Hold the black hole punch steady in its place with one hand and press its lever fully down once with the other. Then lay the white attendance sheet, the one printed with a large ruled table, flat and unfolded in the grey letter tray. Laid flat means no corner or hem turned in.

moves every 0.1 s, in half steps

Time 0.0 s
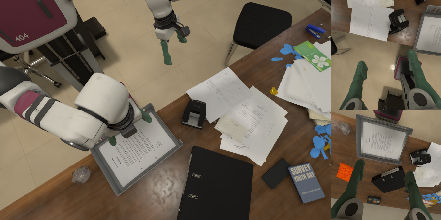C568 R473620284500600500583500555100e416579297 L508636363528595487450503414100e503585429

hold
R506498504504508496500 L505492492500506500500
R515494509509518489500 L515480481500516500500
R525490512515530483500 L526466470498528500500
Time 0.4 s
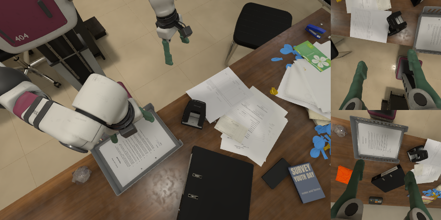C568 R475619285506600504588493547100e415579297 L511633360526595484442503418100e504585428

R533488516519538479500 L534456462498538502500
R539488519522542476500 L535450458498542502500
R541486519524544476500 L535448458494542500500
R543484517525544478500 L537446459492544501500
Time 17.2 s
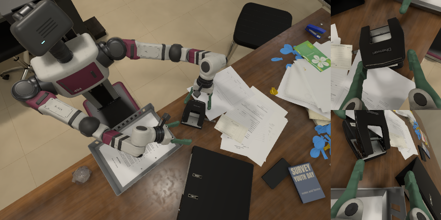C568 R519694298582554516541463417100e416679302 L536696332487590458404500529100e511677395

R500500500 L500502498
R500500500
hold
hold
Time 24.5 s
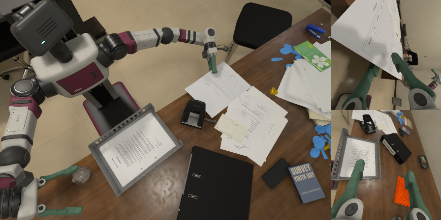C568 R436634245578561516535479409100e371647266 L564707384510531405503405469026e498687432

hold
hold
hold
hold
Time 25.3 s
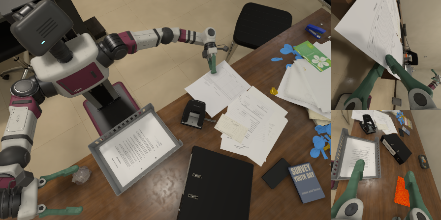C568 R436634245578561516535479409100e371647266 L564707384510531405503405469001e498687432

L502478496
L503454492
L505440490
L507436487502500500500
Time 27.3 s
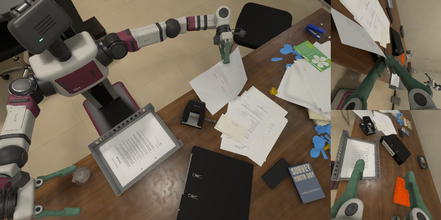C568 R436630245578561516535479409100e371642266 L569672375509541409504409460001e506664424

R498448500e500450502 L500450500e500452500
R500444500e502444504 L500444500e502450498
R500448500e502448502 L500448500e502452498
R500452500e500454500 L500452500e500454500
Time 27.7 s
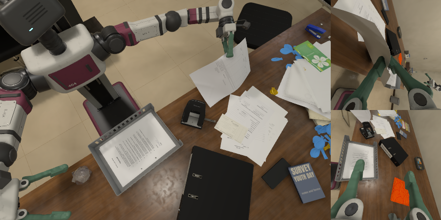C568 R436618245578561516535479409100e371630267 L569660375509541409504409460001e506653423

R500458500e500460500 L500456500e500456502
R500458500e500460500 L500456500e500456502
R500458500e500458500 L500458500e500458502
R500454500e500456500 L500456500e500456500
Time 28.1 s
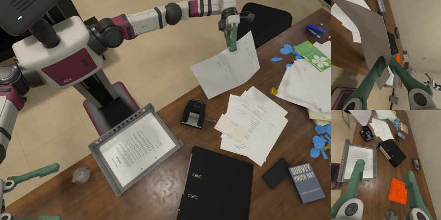C568 R436608245578561516535479409100e371621267 L569650375509541409504409460001e506643423

R500456500e500458500 L500458500e500458502
R500458500e498460498 L500458500e498458502
R500466500e498468496 L500464500e498460504
R500476500e498478496 L500476500e498470504
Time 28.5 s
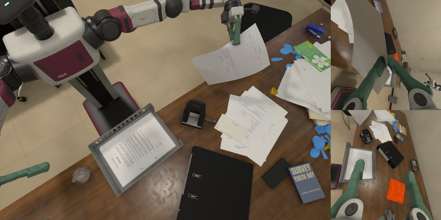C568 R436599245578561516535479409100e371612266 L569641375509541409504409460001e506634423

R500488500 L500488500
hold
R500500498
hold
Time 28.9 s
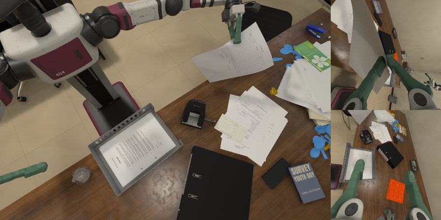C568 R436598245578561516535479409100e371611266 L569640375509541409504409460001e506632423

R498498500
hold
hold
hold
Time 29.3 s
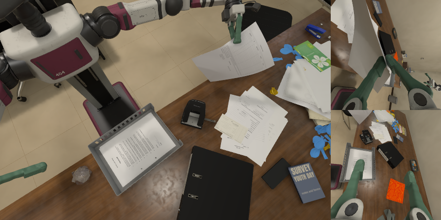C568 R436598245578561516535479409100e371610266 L569640375509541409504409460001e506632423

hold
hold
hold
hold
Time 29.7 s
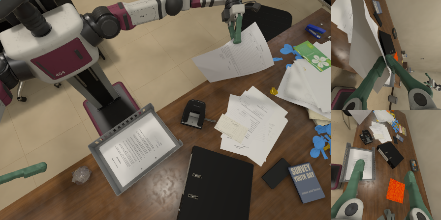C568 R436598245578561516535479409100e371610266 L569640375509541409504409460001e506632423

L499480486502498500500
L498460472502496500500
L496448464502494500500
L495442460502494500500
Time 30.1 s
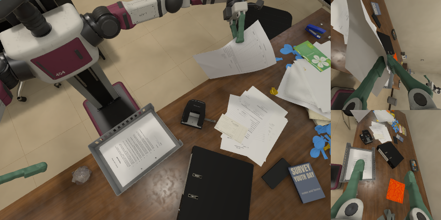C568 R436598245578561516535479409100e371610266 L569633370512542410505409458001e506629424

L493440454502494500500
L491436449500494500500
L482438441500494500500
L474440434502494500500
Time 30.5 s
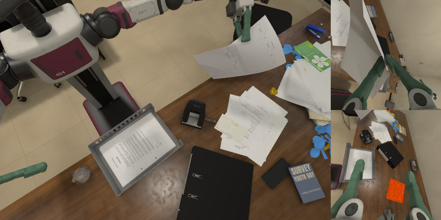C568 R436598245578561516535479409100e371610266 L566619359515543411508410458001e507623421

L461450424502496500500
L449462419502498500500
L436476418
L430488416500502500500
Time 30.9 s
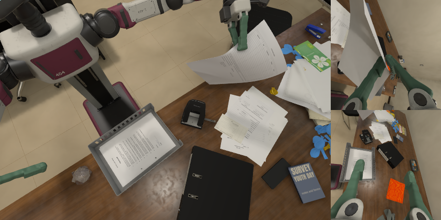C568 R436598245578561516535479409100e371610266 L555610341518545412508411456001e508621418

L426496417500504500500
L424498417500504500500
L424498417502504502500
L424498417502506502500
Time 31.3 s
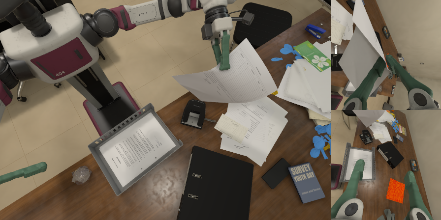C568 R436598245578561516535479409100e371610266 L539609323516546413508411455001e511625409

L424500415
L424500417500504500500
L423502421502504500500
L421504423
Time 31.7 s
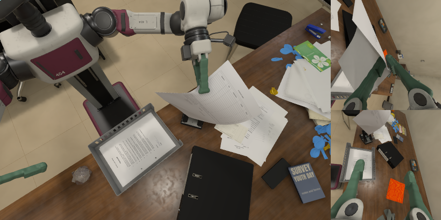C568 R436598245578561516535479409100e371610266 L522610305514546413506411454001e512630390

L421506423502504502500
L423510425502504502500
L423512429502504500500
L421514433502504500500
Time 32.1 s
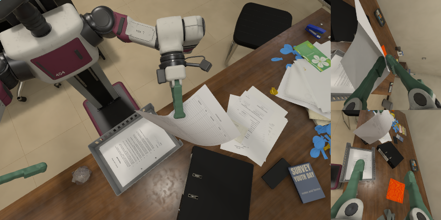C568 R436598245578561516535479409100e371610266 L505612288511548413506412452001e508634368

L422516435504504500500
L422518435
L424520437502502502500
L424520439502504502500
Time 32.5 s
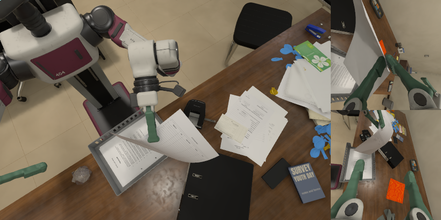C568 R436598245578561516535479409100e371610266 L488616273510550414505413450001e497639349

L428520443504504500500
L430518444
L434516448502502500500
L443514454
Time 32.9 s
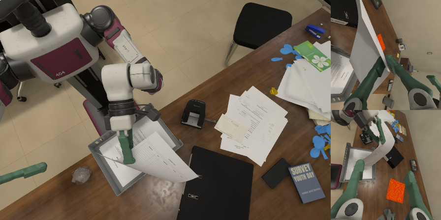C568 R436598245578561516535479409100e371610266 L472620260508552415504415448001e483642336

L456512465502502500500
L468510476
L483504487500502500500
hold
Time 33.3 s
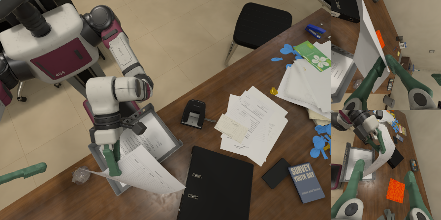C568 R436598245578561516535479409100e371610266 L465622254507553415503415447001e475643331

hold
hold
hold
hold
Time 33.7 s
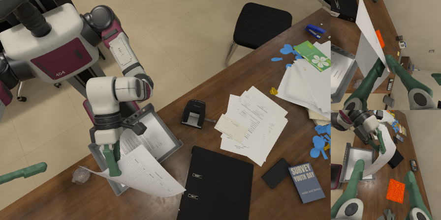C568 R436598245578561516535479409100e371610266 L465622254507553415503415447001e476643331

hold
hold
hold
hold
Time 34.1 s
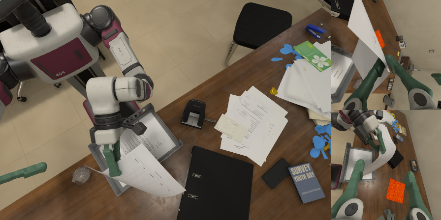C568 R436598245578561516535479409100e371610266 L465622254507553415503415447001e476643331

hold
hold
hold
hold
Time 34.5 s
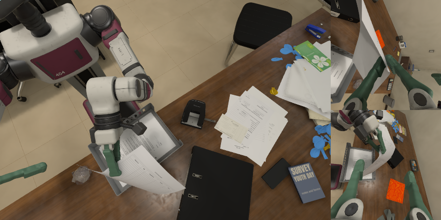C568 R436598245578561516535479409100e371610266 L465622254507553415503415447001e476643331

hold
hold
hold
hold
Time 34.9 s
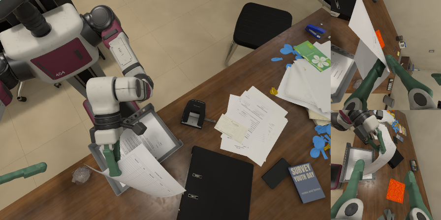C568 R436598245578561516535479409100e371610266 L465622254507553415503415447001e476643331

hold
hold
hold
hold
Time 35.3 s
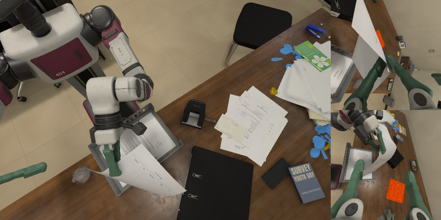C568 R436598245578561516535479409100e371610266 L465622254507553415503415447001e476643331

hold
hold
hold
hold
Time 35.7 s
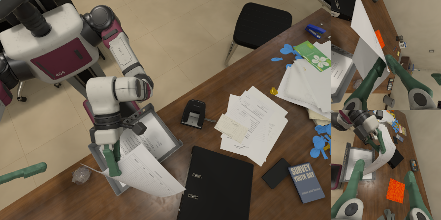C568 R436598245578561516535479409100e371610266 L465622254507553415503415447001e476643331

hold
hold
hold
hold
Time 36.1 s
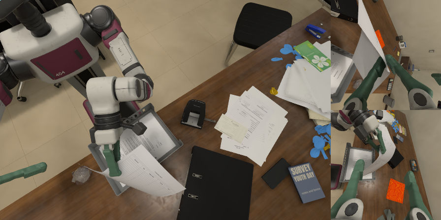C568 R436598245578561516535479409100e371610266 L465622254507553415503415447001e476643331

hold
hold
hold
hold
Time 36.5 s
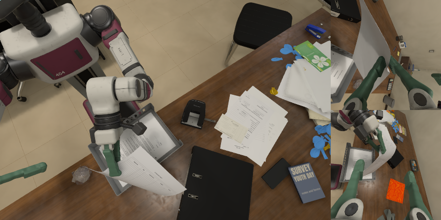C568 R436598245578561516535479409100e371610266 L465622254507553415503415447001e476643331

hold
hold
hold
hold
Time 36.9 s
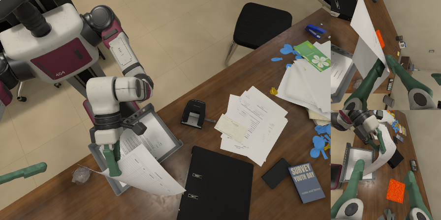C568 R436598245578561516535479409100e371610266 L465622254507553415503415447001e476643331

hold
hold
hold
hold
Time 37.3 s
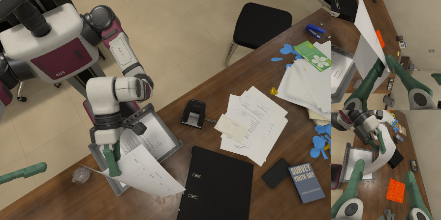C568 R436598245578561516535479409100e371610266 L465622254507553415503415447001e476643331

hold
hold
hold
hold
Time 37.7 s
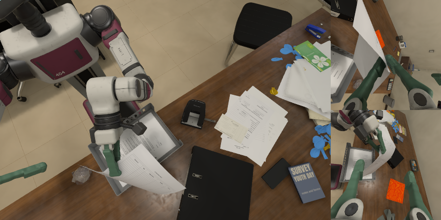C568 R436598245578561516535479409100e371610266 L465622254507553415503415447001e476643331

hold
hold
hold
hold
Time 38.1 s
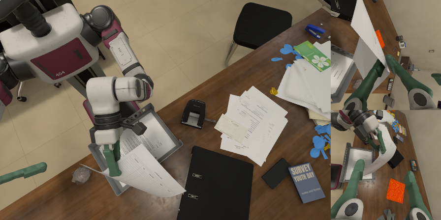C568 R436598245578561516535479409100e371610266 L465622254507553415503415447001e476643331

hold
hold
hold
hold
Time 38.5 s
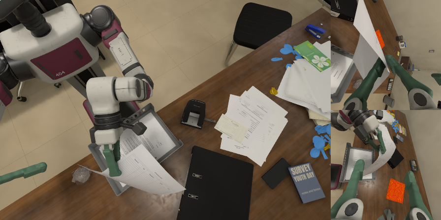C568 R436598245578561516535479409100e371610266 L465622254507553415503415447001e476643331

hold
hold
hold
hold
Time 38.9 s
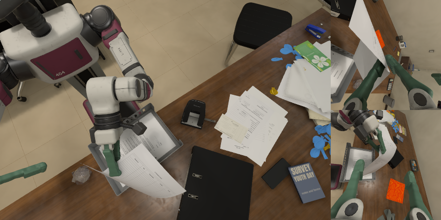C568 R436598245578561516535479409100e371610266 L465622254507553415503415447001e476643331

hold
hold
hold
hold
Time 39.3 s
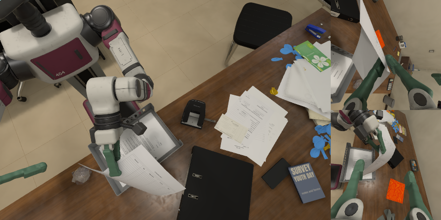C568 R436598245578561516535479409100e371610266 L465622254507553415503415447001e476643331

hold
hold
hold
hold
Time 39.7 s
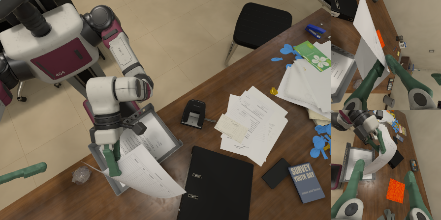C568 R436598245578561516535479409100e371610266 L465622254507553415503415447001e476643331

hold
hold
hold
hold
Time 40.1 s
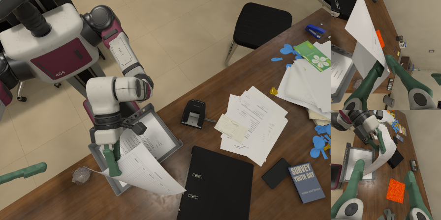C568 R436598245578561516535479409100e371610266 L465622254507553415503415447001e476643331

hold
hold
hold
hold
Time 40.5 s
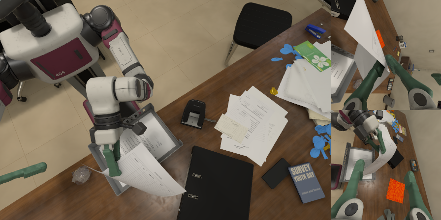C568 R436598245578561516535479409100e371610266 L465622254507553415503415447001e476643331

hold
hold
hold
hold
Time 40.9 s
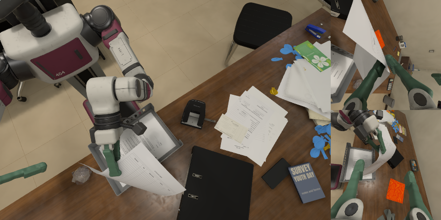C568 R436598245578561516535479409100e371610266 L465622254507553415503415447001e476643331

hold
hold
L500504500
L500524504502500502500
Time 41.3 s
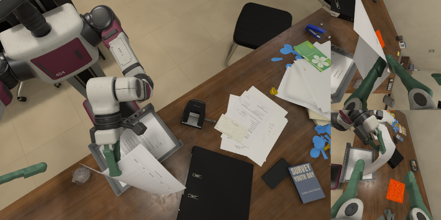C568 R436598245578561516535479409100e371610266 L465622254507553415503415447001e476643331

L500550506504500502500
L500566506504498500500
L501572508504498500500
L501568514506500500500
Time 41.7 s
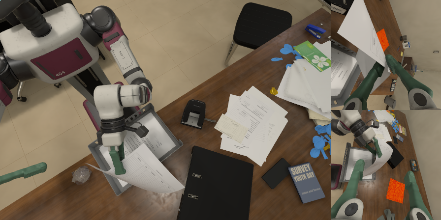C568 R436598245578561516535479409100e371610266 L465636256507555417504417445001e473654334

L499560522506500502500
L498552530
L496546536504500500500
L497544538506500500500
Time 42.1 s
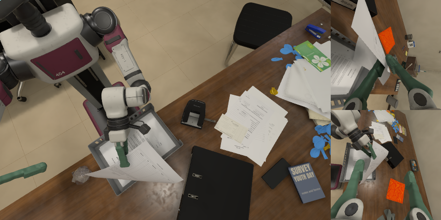C568 R436598245578561516535479409100e371610266 L465648262507558419505418443001e471666339

L497542540506500500500
L497540540506500502500
L497542540508500501500
L497542540508500501500
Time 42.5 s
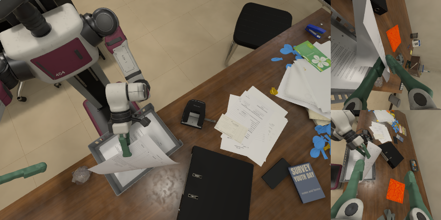C568 R436598245578561516535479409100e371610266 L464657271507561421505421439001e469674345

L497542540508500501500
L497544538508500499500
L496544536508500499500
L496544536
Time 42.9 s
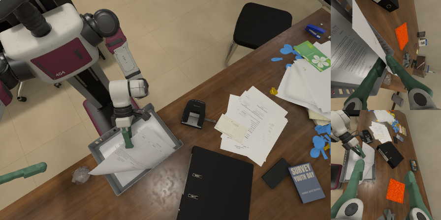C568 R436598245578561516535479409100e371610266 L463667280507565425505424435001e466682352

L496542536504500502500
L498542534504500502500
L498542534504500500500
L496540532504500500500
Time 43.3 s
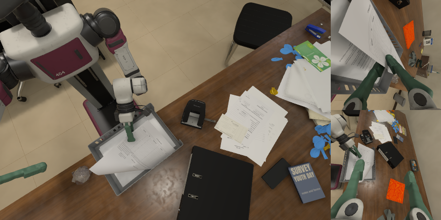C568 R436598245578561516535479409100e371610266 L463676287507567426506426433001e462689361

L496538532504500500500
L498538532504500500500
L498538530506500502500
L498536528506500502500
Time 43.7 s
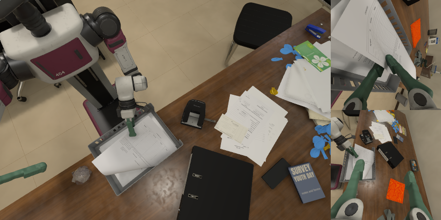C568 R436598245578561516535479409100e371610266 L462685294506570428506428431001e457695370

L498534528506500500500
L498532528506500500500
L498530526506500502500
L497528522506500502500
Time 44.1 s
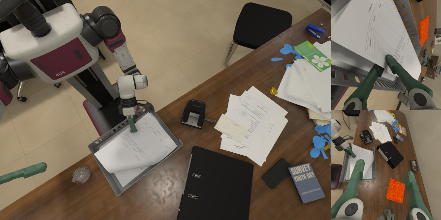C568 R436598245578561516535479409100e371610266 L461692301506573431506431428001e454698377

L499524520506500500500
L499512512
hold
L500500500
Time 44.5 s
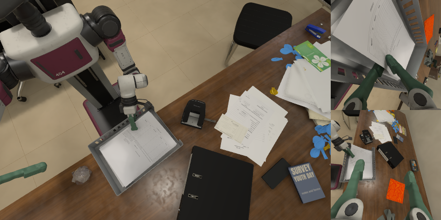C568 R436598245578561516535479409100e371610266 L461695303506574433506433426001e452699380

hold
hold
hold
hold
hold
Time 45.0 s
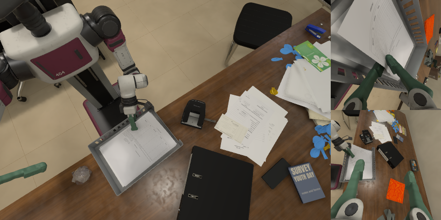C568 R436598245578561516535479409100e371610266 L461695303506574433506433426001e452699380

hold
hold
hold
hold
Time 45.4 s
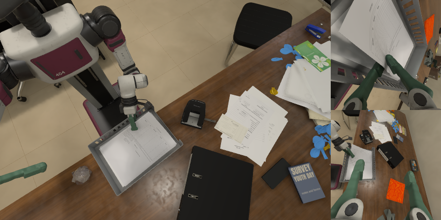C568 R436598245578561516535479409100e371610266 L461695303506574433506433426001e452699380

hold
hold
hold
hold
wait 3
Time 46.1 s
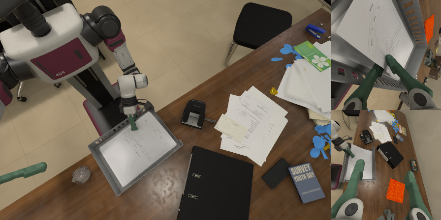C568 R436598245578561516535479409100e371610266 L461695303506574433506433426001e452699380

hold
hold
hold
hold
hold
